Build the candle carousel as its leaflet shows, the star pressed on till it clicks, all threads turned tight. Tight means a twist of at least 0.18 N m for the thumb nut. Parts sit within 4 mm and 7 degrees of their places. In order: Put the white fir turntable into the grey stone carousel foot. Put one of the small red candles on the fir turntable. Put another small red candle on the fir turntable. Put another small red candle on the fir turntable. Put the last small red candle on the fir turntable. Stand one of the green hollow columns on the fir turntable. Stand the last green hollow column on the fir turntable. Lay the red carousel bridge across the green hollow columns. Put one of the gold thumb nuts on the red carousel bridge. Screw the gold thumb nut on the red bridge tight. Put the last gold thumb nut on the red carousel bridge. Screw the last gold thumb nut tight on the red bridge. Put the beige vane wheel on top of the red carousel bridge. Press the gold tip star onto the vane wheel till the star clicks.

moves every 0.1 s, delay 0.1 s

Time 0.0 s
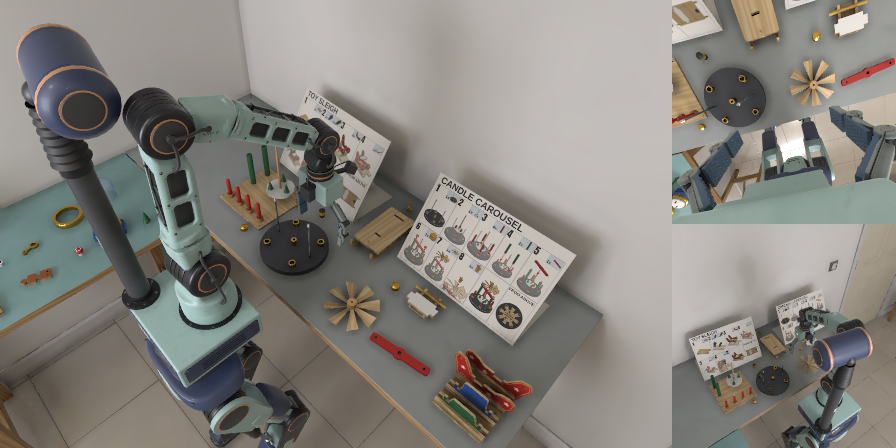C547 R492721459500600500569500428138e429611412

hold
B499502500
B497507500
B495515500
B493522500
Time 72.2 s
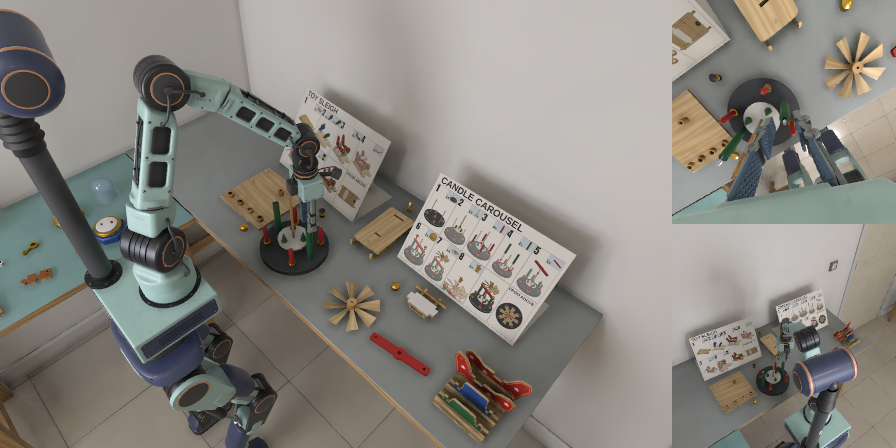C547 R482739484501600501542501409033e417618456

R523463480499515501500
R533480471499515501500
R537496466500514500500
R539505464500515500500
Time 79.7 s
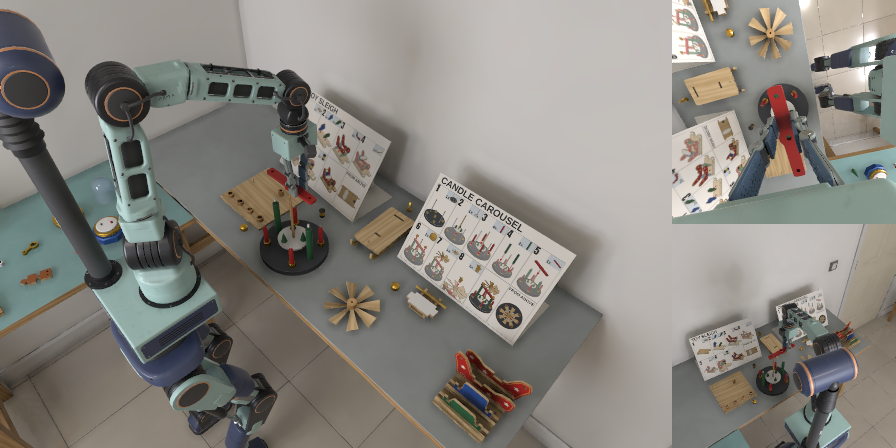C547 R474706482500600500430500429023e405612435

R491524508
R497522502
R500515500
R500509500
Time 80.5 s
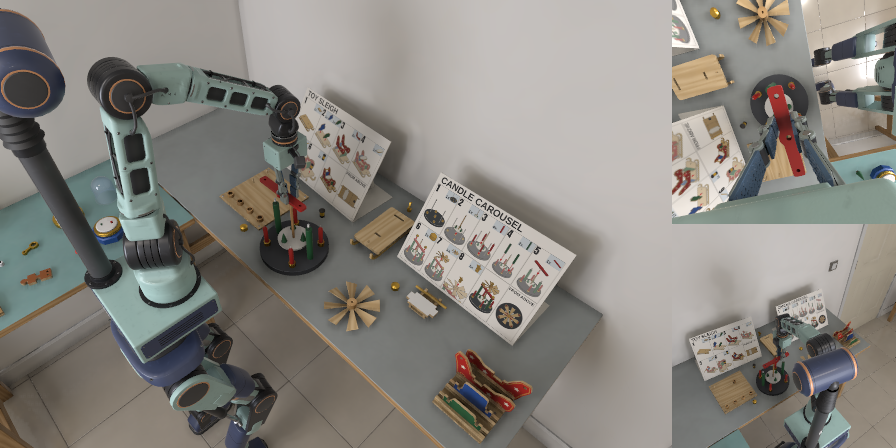C547 R469718487499600500430500429023e404613441

R510500511
R511500511
R508500507e499504517
R504501503
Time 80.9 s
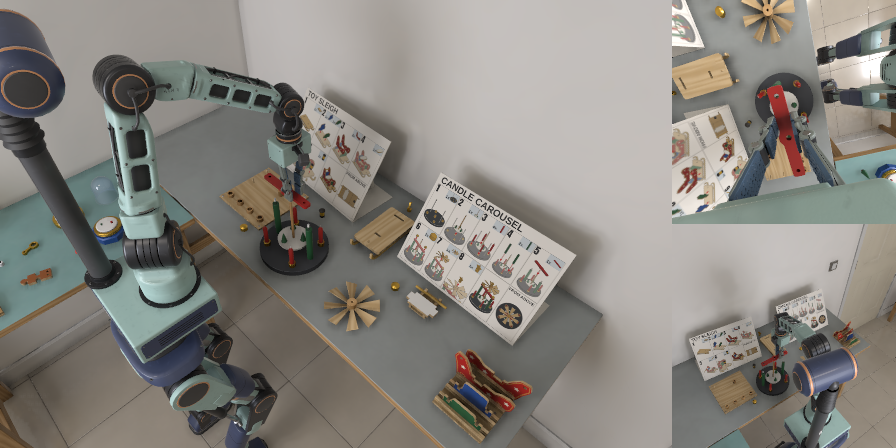C547 R472718490500600501429501429023e404614447

R501503501
R500508500
R500515500
R500524500
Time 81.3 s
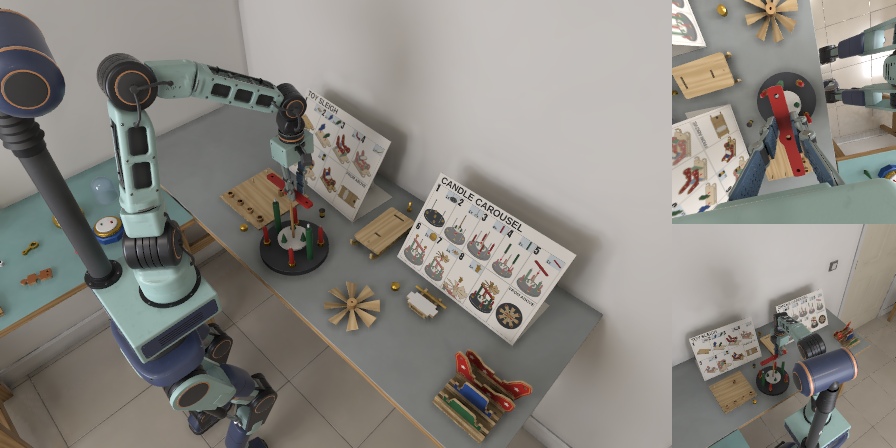C547 R473720491500600501429501429023e403615450

R500530500
R500531500
R500528500
R500521499
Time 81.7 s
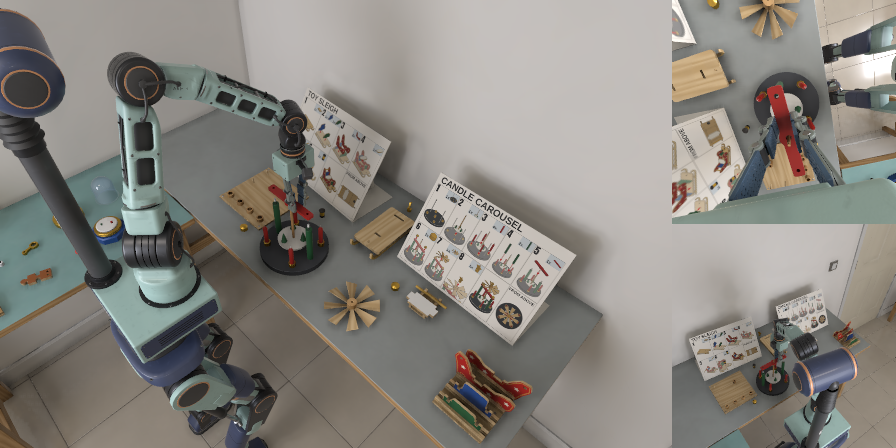C547 R473732491500600501429501429023e405617458

R500513500
R500508500
R500506500
hold
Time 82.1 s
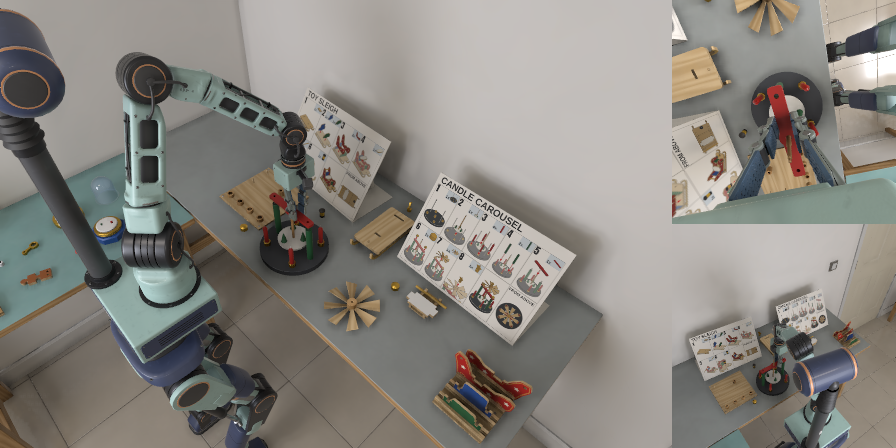C547 R473739491500600501429501429023e407619462

hold
R500500500
hold
R500501500
R500505500
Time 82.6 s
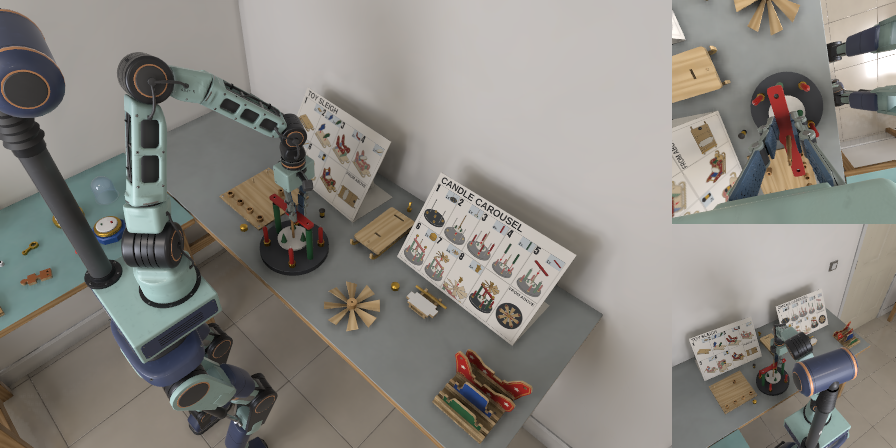C547 R473740491500600501429501429023e407620462

R500509500
R500509500
R499506500
hold
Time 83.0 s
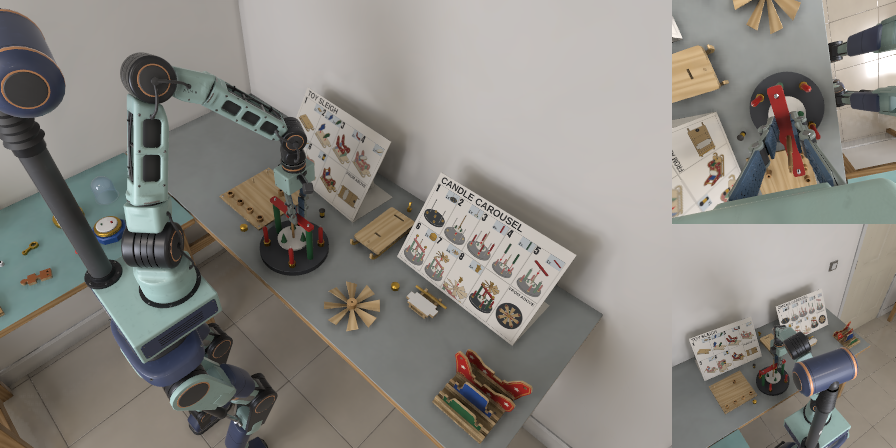C547 R473743491500600501429501429023e408621464

hold
R500500500
hold
R500500500500500500515
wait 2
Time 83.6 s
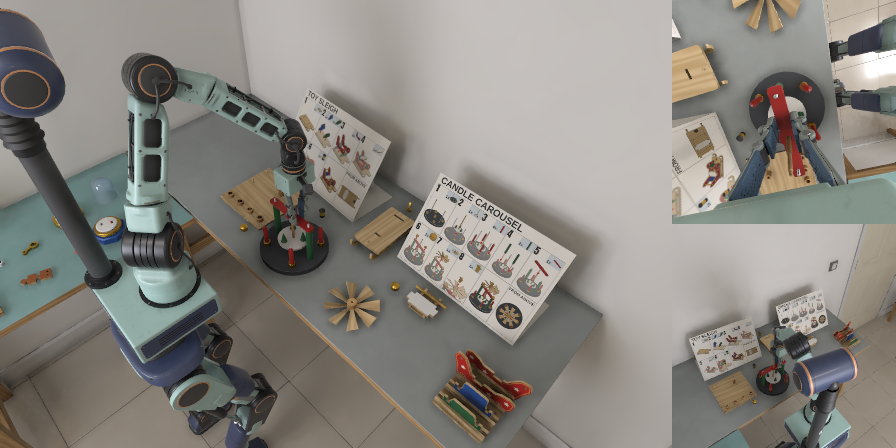C547 R473744491500600501429501429023e408621465

hold
R500498500
R500489500500499500500
R500476500500498500500
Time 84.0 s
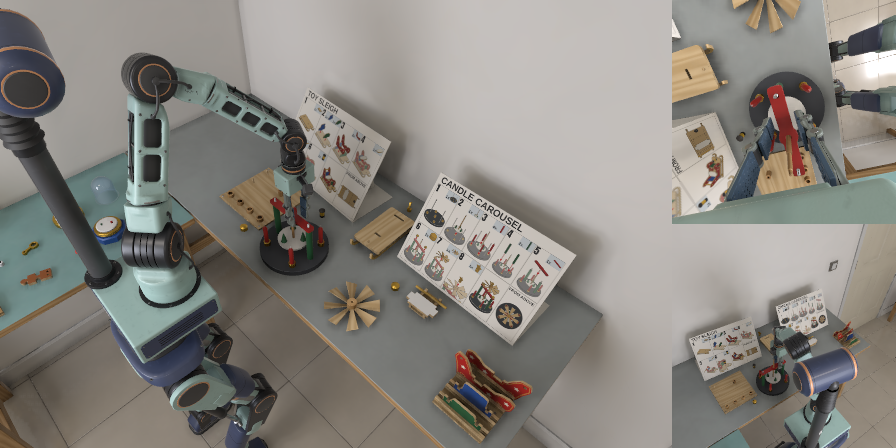C547 R473743491500600501429501429038e408621464

R500462500500495500500
R500453501500491500500
R499450504499489500500
R498452509499489500500e494494480
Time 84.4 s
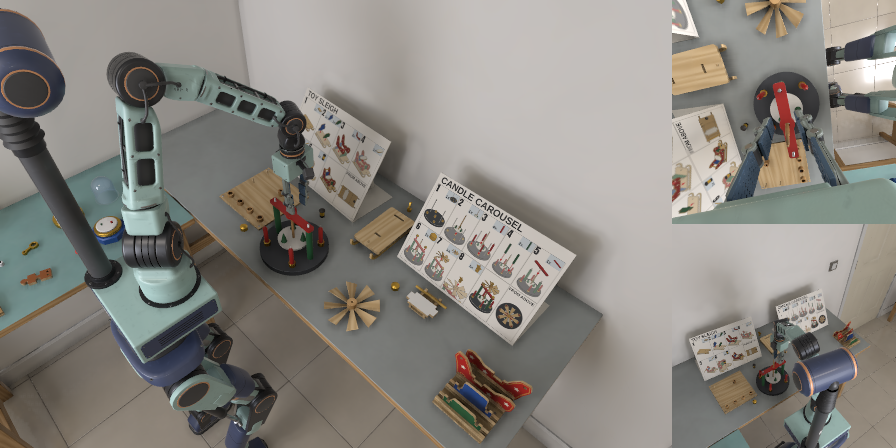C547 R473728492501600502435502424038e405616454

R495459521499489500500
R492471533499489501500
R490493541499489501500
R486514544500489500500
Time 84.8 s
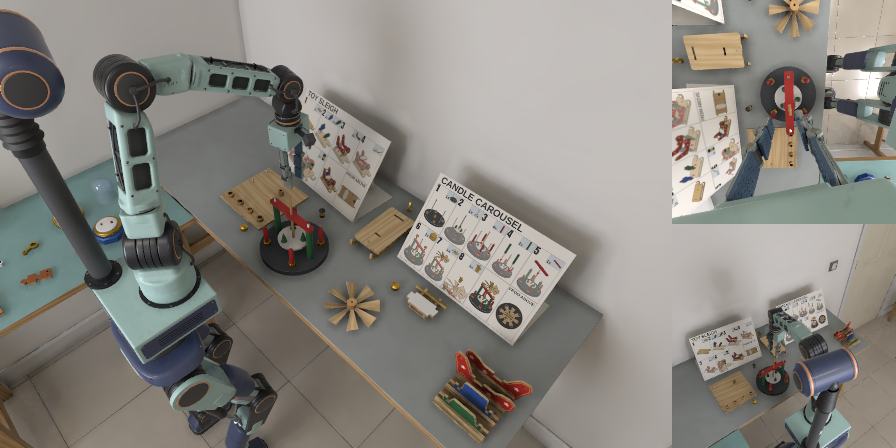C547 R471710500501600501449501414038e403615450

R480527539500489500500
R475532530500489500505
R469535519501489500500
R465536510501489500500
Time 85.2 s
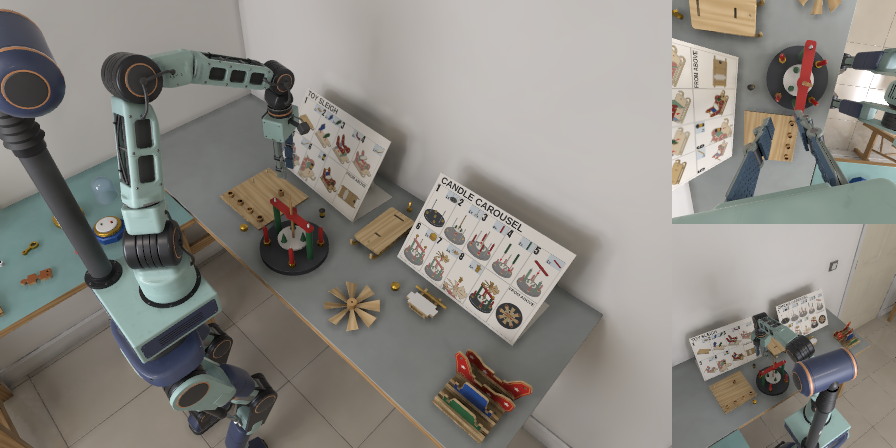C547 R463720516500600500464500407038e401619461

R463537503500489500500
R463536500500489500500
R462536499500489500500
R462535498501489501500e489502505
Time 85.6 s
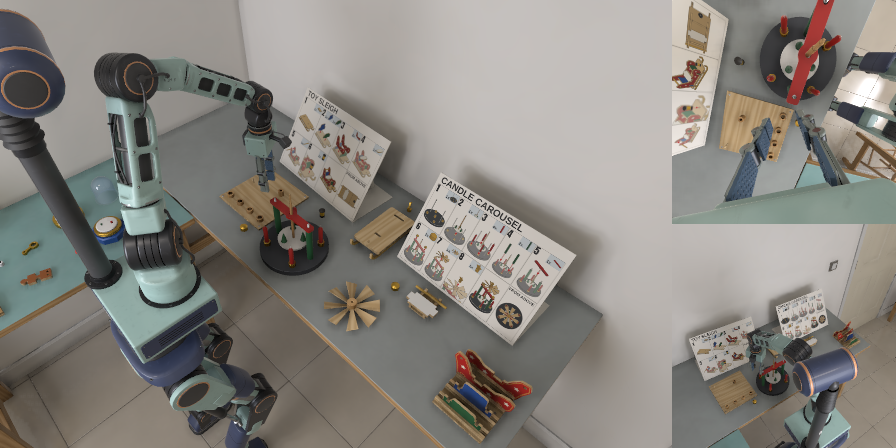C547 R447736518501600500480500402043e397619463

R462536497500491501500
R466536497500493500500
R473539497
R480541498
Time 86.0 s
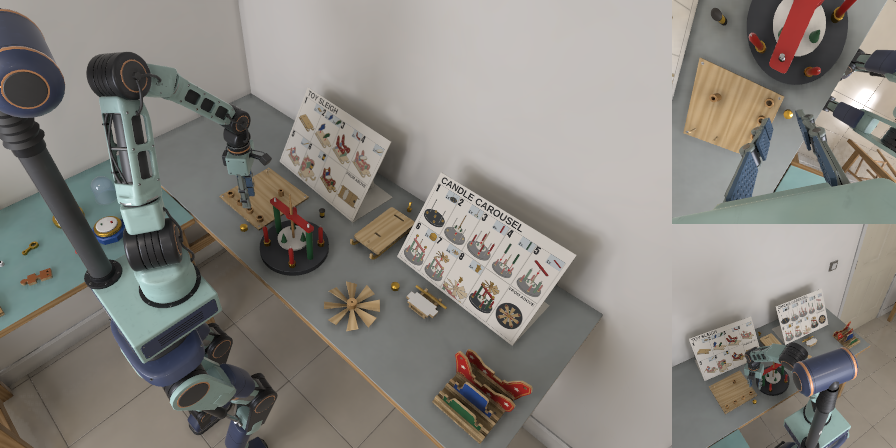C547 R431752517500600500493500400043e392621466

R489539498
R496530500
R499521499
R500513500
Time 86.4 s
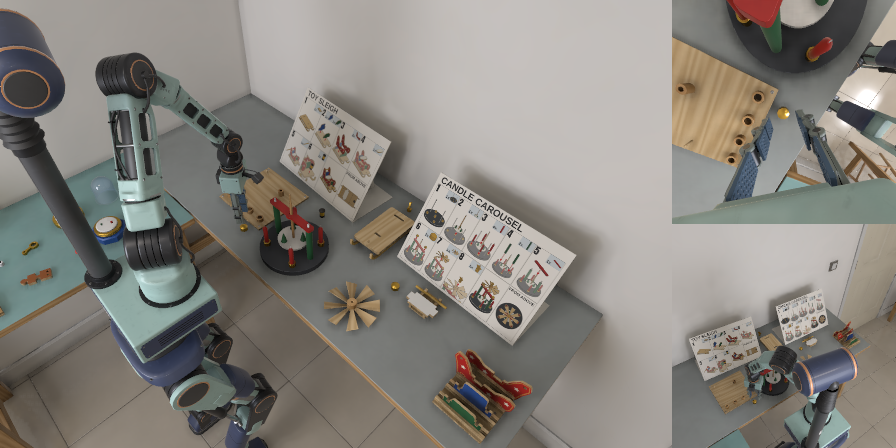C547 R425768517500600500494500400043e392627476

R500506500
hold
hold
hold
hold
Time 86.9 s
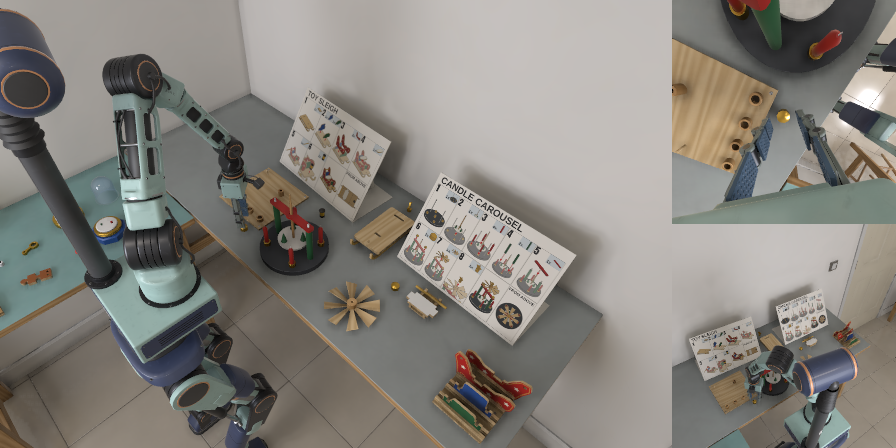C547 R425772516500600500494500400043e393629479

R499507501
R498514502501499500500
R499518502
R500517500
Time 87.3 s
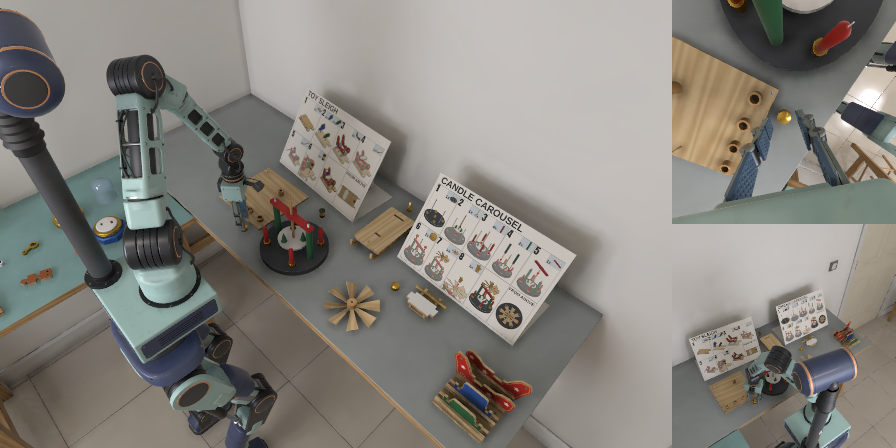C547 R424776517500600501495501400043e394631481

R500512500
R499507500
hold
hold
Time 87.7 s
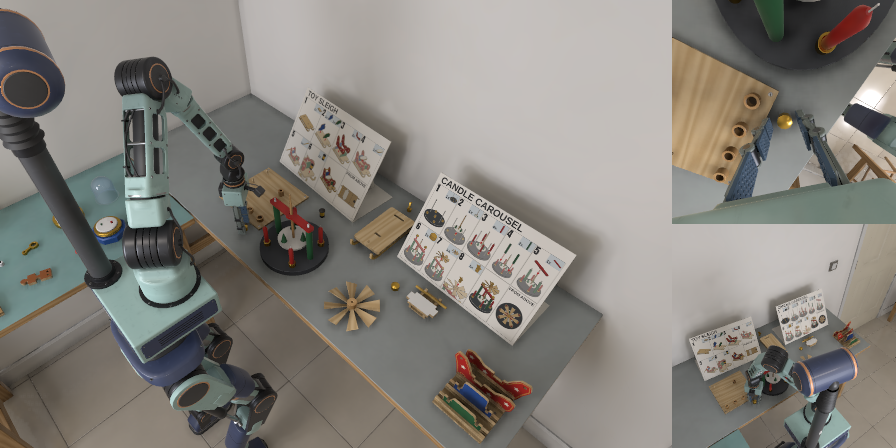C547 R424780517500600501495501400043e396633485

hold
R500501500500500501477
R500502500
hold
hold
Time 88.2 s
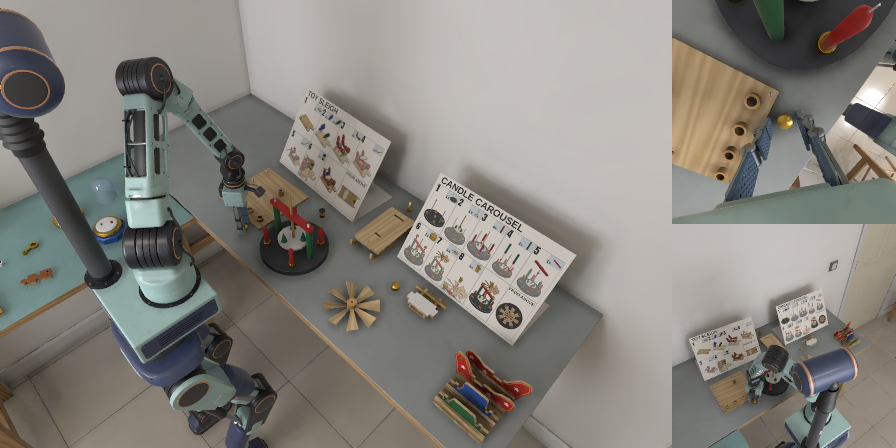C547 R424780518500600502495502400038e397633484

hold
hold
R500500499499500500492
hold
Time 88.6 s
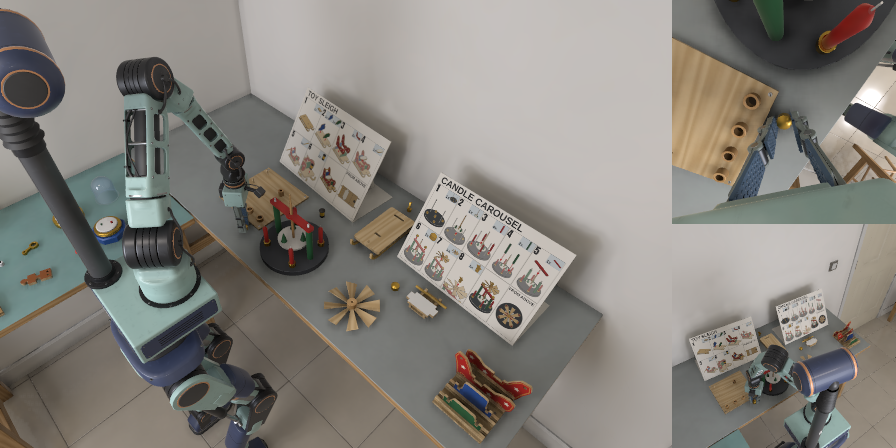C547 R424781517499600502495502400025e397634485

hold
hold
hold
R501487501
R502473502500499500500
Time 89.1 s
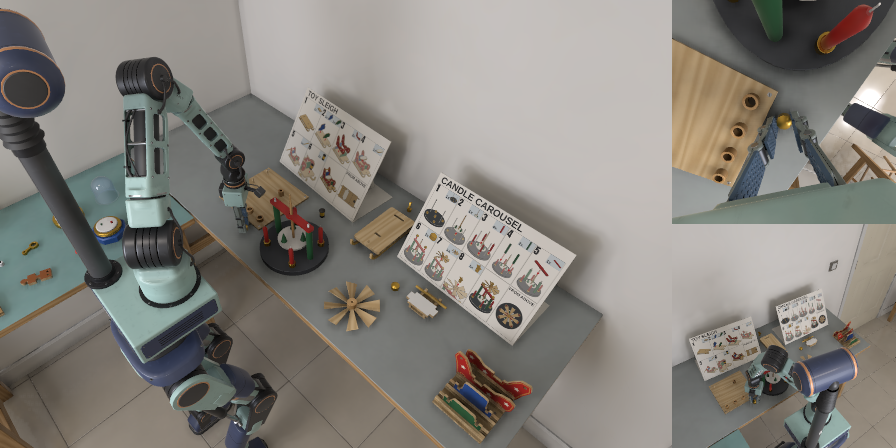C547 R424781517500600501495501400025e396634485

R506459503500494500500
R511451505500490500500
R516447507500488500500
R519448509500487499500
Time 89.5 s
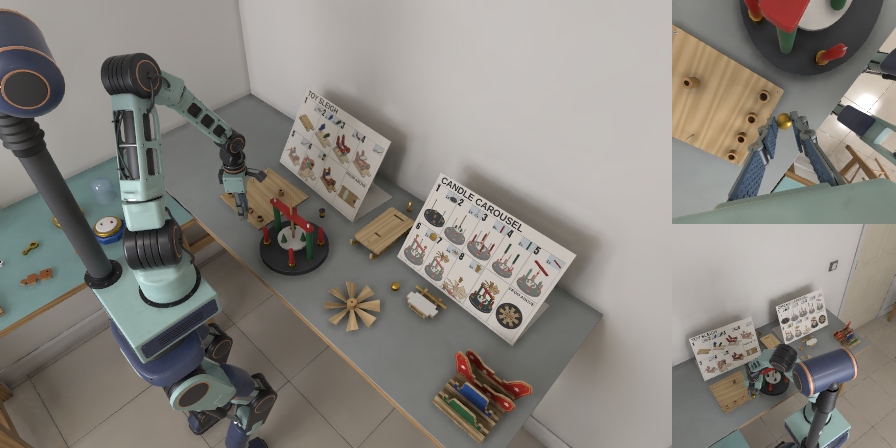C547 R427764518499600501503501400025e394625474

R521449509499487499500e503488477
R523450506499487500500e505490480
R525451502500486500500
R528453497500487500500
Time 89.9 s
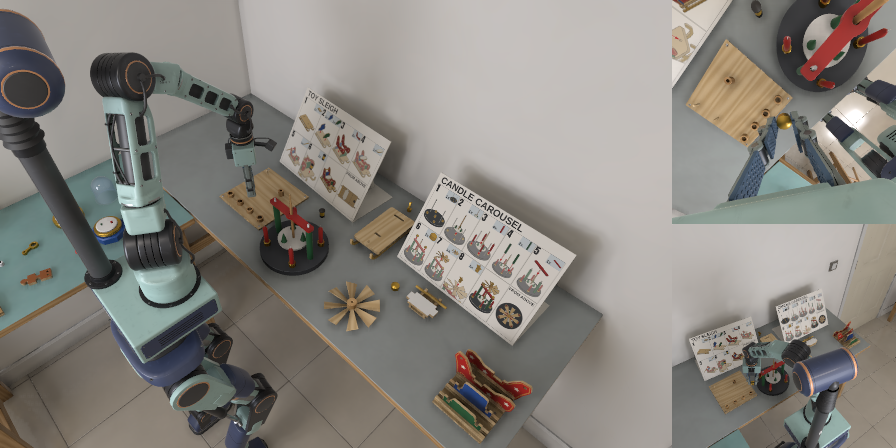C547 R436741522500600501523501403025e396619462

R530461487500487500500
R532473478499488499500
R527494473499491499500
R521511475500493500500
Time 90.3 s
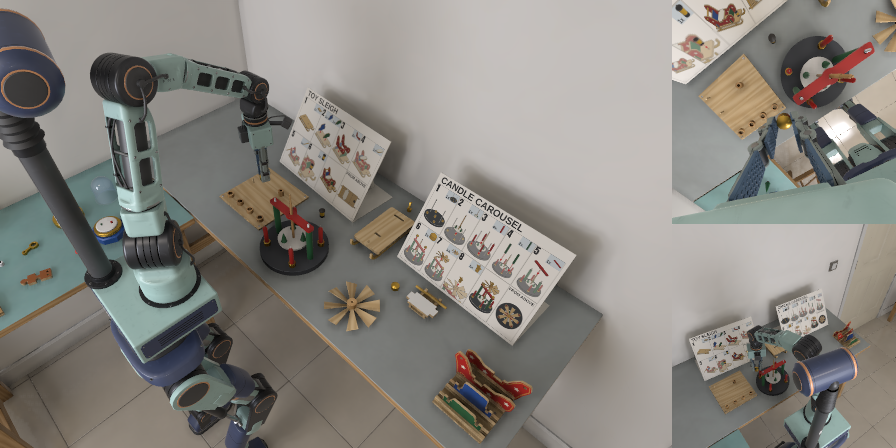C547 R449725517500600501541501409025e401615453

R511521485
R503522495
R500518500
R500511501
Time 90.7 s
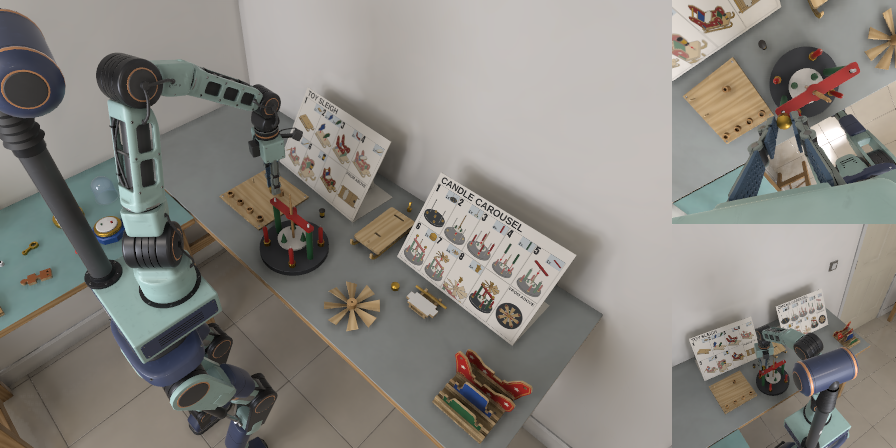C547 R454732509500600501547501412025e403616454

R500504500
hold
hold
R500501500
R500503501499500501500
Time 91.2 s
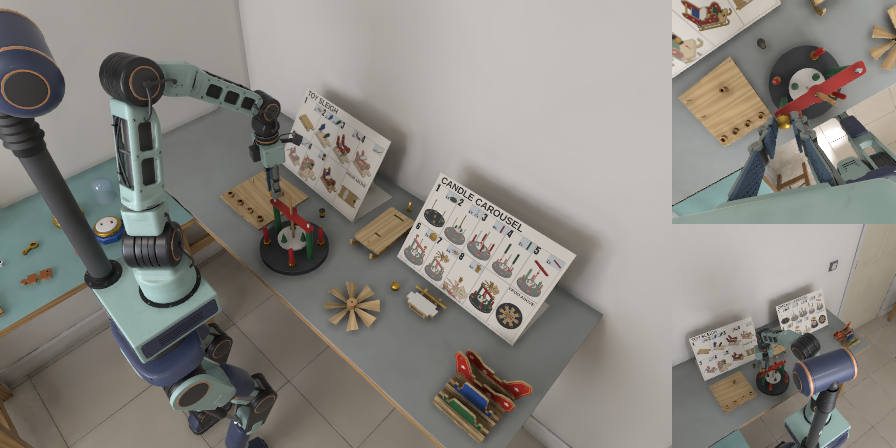C547 R455734510500600501547501412025e404616456

R500505502
R500505502
R500505500
R500505499
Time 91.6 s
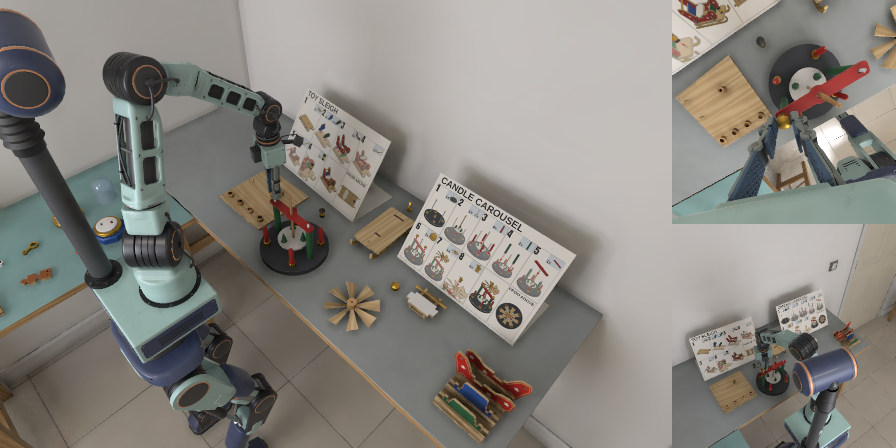C547 R455736510499600500547501412025e404617458

R500505500
R500505500
R500505500
R500505500
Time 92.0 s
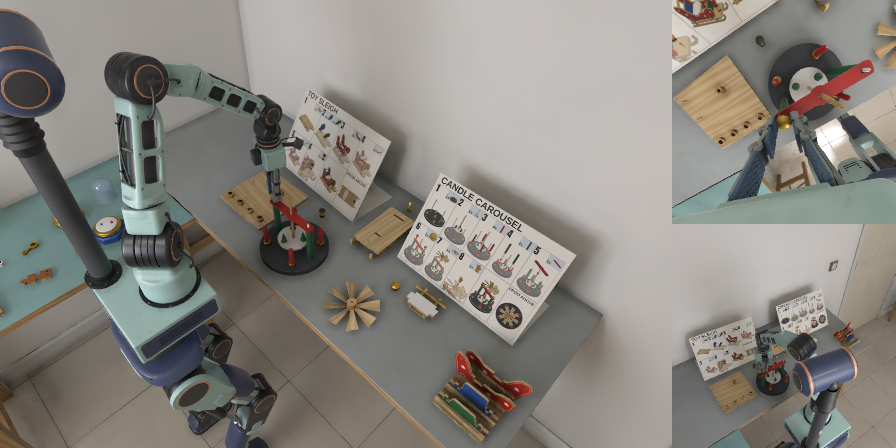C547 R455739510499600501547501412025e404618459

R500503500
R500502500
hold
hold
R500502500500523500500e493502506
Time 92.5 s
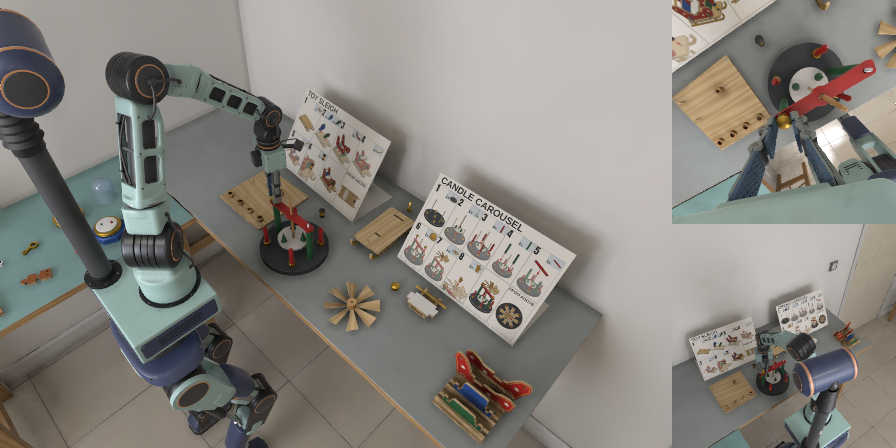C547 R455740510499600501547501412025e404618460

R500502500500545500500
R500502500499553500500
R500502500499555500500
R499502500499555500500
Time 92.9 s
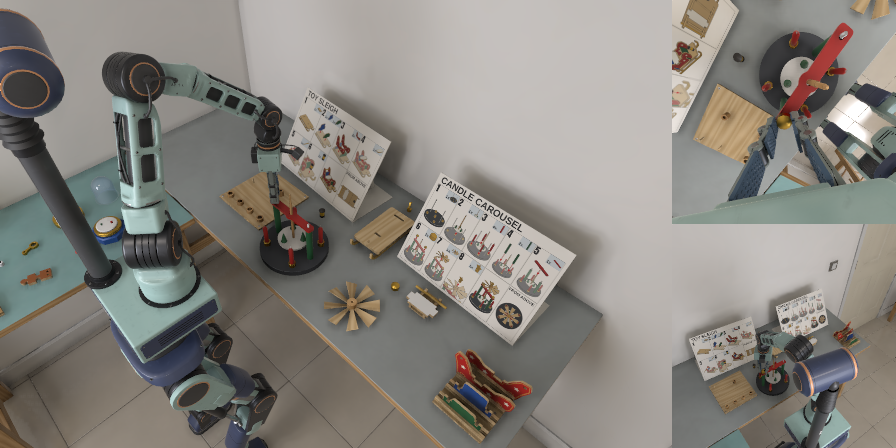C547 R455740510499600501496501400025e401619462

R499502500499554500500
R500502500499555500500e484508513
R500502501499555500500
R500502501499555500500
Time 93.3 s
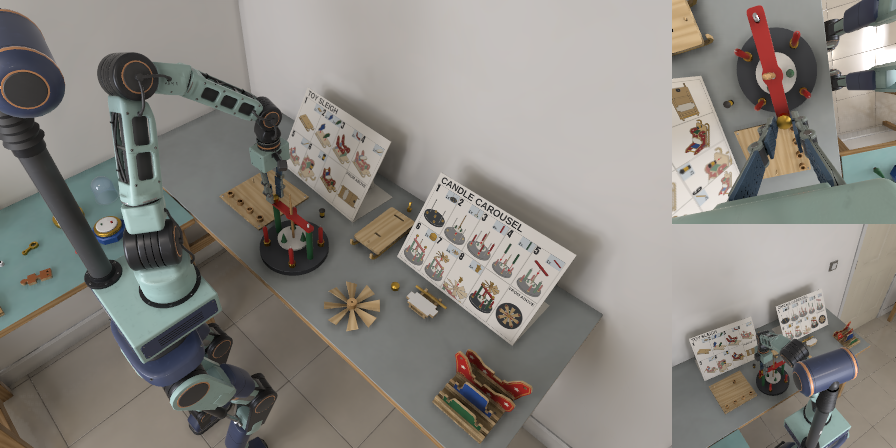C547 R455740510499600501423500436025e396621466

R500501501500556500500
R500501501500555500500
R500501501499550500500e481514519
R500501501499533500500
